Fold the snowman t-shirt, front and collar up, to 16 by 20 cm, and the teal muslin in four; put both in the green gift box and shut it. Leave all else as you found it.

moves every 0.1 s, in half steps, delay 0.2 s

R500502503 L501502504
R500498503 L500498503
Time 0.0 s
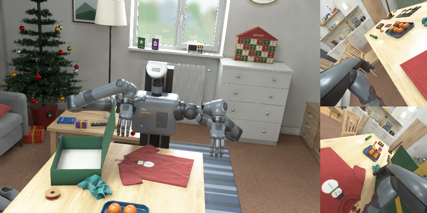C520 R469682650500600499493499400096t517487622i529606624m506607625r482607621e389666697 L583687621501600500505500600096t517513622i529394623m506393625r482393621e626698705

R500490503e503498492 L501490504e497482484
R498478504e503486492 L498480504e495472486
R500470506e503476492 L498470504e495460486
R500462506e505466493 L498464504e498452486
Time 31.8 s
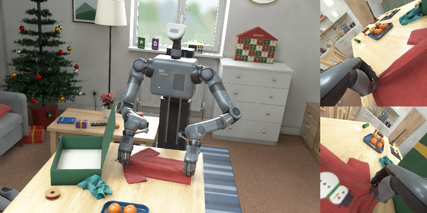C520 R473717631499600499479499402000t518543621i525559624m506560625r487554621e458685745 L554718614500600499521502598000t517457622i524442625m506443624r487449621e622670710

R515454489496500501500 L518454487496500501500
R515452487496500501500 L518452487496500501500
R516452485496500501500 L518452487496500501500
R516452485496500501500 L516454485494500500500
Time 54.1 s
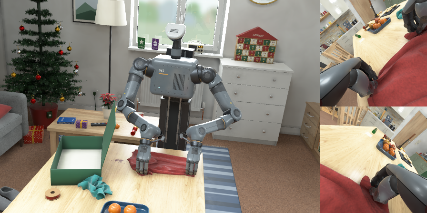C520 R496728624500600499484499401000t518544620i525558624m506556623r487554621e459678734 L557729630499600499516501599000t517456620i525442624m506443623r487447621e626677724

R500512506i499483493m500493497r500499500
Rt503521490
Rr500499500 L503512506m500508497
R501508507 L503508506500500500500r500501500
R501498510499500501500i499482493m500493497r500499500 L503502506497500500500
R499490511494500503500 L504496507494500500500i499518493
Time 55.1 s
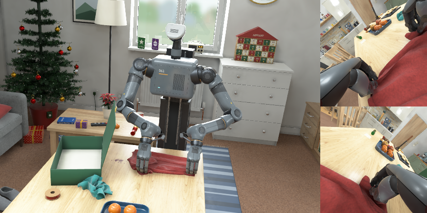C520 R497725626499600494484494402000t518544621i524558625m506556624r487552621e457680737 L557727631498600494516506599000t517456621i524443625m506444624r487449621e627678728

R502484514489500502500 L501490507487498501500t504478489
R502486517486500502500 L501494510487500501500
R505486520486500502500i498482492 L502494511486500502500
R505486520486500502500 L504494513484500503500
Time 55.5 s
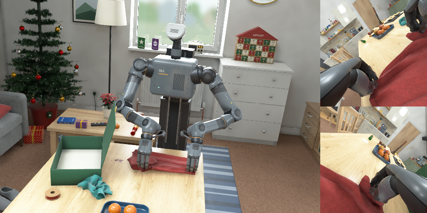C520 R497720628498599485484485402000t518544621i524558625m506556624r487551621e455682742 L558724632497599484515516598000t517456621i524443625m506444624r487449621e628679732

R503486521484500503500 L502494511484500503500
R504488523484500503500 L502496511486500502500
R506492524486500502500 L504498513484500503500
R506492527483500502500 L504496513483500502500
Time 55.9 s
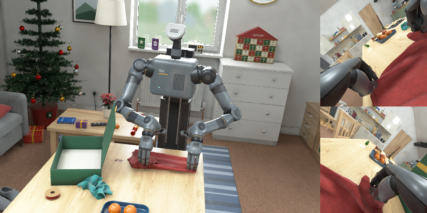C520 R497717632496596474485473405000t518544621i524558625m506556624r487551621e453685747 L558722634495596474515527595000t517456621i524443625m506444624r487449621e629680738

R504492529483500502500 L504496513483500502500e490510504
R504496529484500503500e494502508 L502496511484500503500
R507496529484500503500 L504498513484500503500
R505498530484500503500 L502498511484500503500
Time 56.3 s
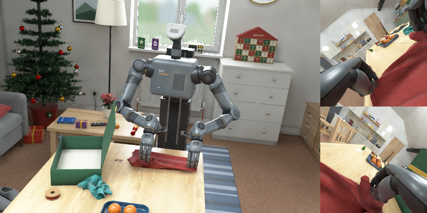C520 R498715637494592462485462409000t518544621i524558625m506556624r487551621e451687754 L558721636494592462514539591000t517456621i524443625m506444624r487449621e629682745

R504502531486500502500 L502502511484500503500
R507504532486500502500 L504502513483500502500
R508508530486500502500 L504504513486500502500
R505514530486500502500m500492496 L502506511486500502500
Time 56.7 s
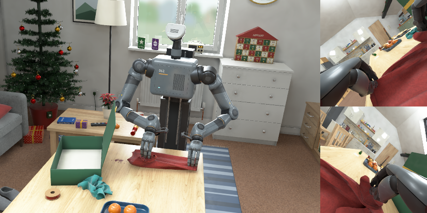C520 R500714642492587452486451414000t518544621i524558625m506556624r487551621e450689761 L558720637492587451513550586000t517456621i524443625m506444624r487449621e626684753

R504516529486500502500 L501506510486500502500
R503516527486500502500 L502506511487498504500e476514500
R504518526489500502500 L504506510487498504500
R506520524489500502500 L502508509489500502500
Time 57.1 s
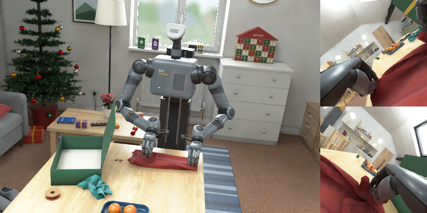C520 R501716649491580441487441421000t518544621i524558625m506556624r487551621e450690768 L559721639490580441512559579000t517456621i524443625m506444624r487449621e622687760

R506522522489500502500 L502508509490502501500
R503522519490500501500 L502508509490500501500
R503520516493500501500 L501508507491500502500
R504516513494498503500 L503506506493500501500
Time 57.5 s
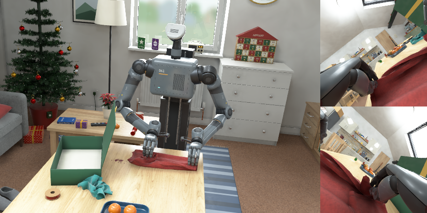C520 R502720652490576436488435425000t518544621i524558625m506556624r487551621e449690771 L559721640490576436512565575000t517456621i524443625m506444624r487449621e621687763

hold
R500502503499500499500
hold
R500502503500500500500
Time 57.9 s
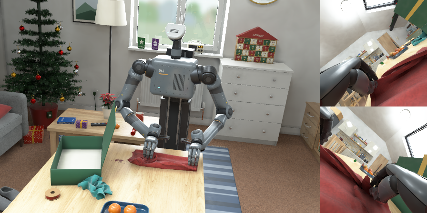C520 R502722654489573433489432427000t518544621i524558625m506556624r487551621e449690772 L559722641489573433511568572000t517456621i524443625m506444624r487449621e622687763

hold
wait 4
R500502506 L501504507
R501502510 L502502511
R502502511 L503502516
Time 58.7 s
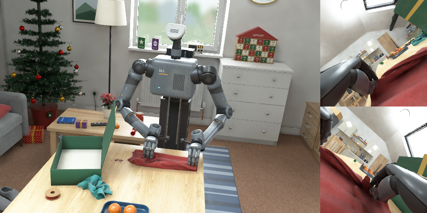C520 R502723654490573433488432427000t518544621i524558625m506556624r487551621e449690772 L559722641489573433511568572000t517456621i524443625m506444624r487449621e622687763

R502500514 L505502517
R503500516 L505502517
R502502514 L505502517
R502502511 L503502516
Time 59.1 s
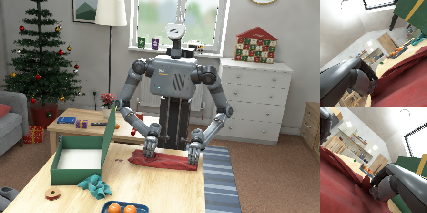C520 R502722657490573433488432427000t518544621i524558625m506556624r487551621e449690774 L559722644489573433511568572000t517456621i524443625m506444624r487449621e623686766

R502502511 L504502513
hold
hold
hold
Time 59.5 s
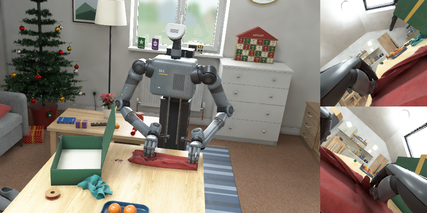C520 R503723659490573433488432427000t518544621i524558625m506556624r487551621e449690775 L560722646489573433511568572000t517456621i524443625m506444624r487449621e623685767

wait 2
R500498503t503521490 L501500504
Rt502515494i499486495m500495498r500502500 L503498503t502486494i499514495m500505498r500498500
R500498503t500499500i500497498m500502500r499508500 L503498503t501501500i500502498m500498499r499492500
R500496503t499491503i500501500m500504501 L503498503t500509503i500498500m500497501
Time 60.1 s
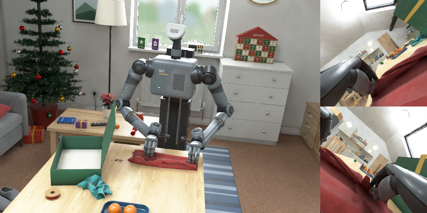C520 R503722658490573433488432427000t518544621i524558625m506556624r487552621e449690775 L560721646489573433511568572000t517456621i524443625m506444624r487448621e623685767

R500494503t499483503i501508500m500510501r499507499 L503498503t500516503i501492500m500491501r499492500
R500496503t500488502i500504500m500504500r500504500 L501498504t500513503i500495501m500496501
R501498504t500490501i501507500m500506500r499507500 L501498504t500510501i501493500m500493500r499492500
R501496507t500494500i501506500m500506500r499509501 L501498507t500507500i501494500m500494500r499491500
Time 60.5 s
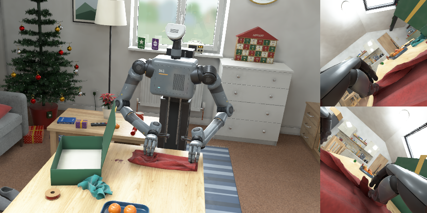C520 R503721659490574433488432427017t517530624i525563625m506563625r486561621e448690775 L560720646489573433511568572016t517470624i525437625m506437625r486439621e623685768

R501496510 L502498511
R501496513m500503500 L503498516t500502500
R502496517r500501500 L505498517
R503496519 L506496519
